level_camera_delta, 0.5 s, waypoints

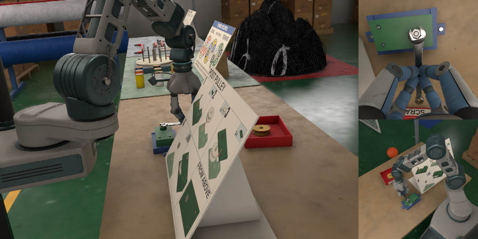R -7 400 1083, 0 100 1, 70 -1 71, 6, tips 0 -11 158, 14 0 158, 0 13 159, -12 0 158. Base. Camera 471, -3 35 94, 100 8 0

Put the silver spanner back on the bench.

R500500502499497500494t500526483i465500474m500463472r534500474 B500500500
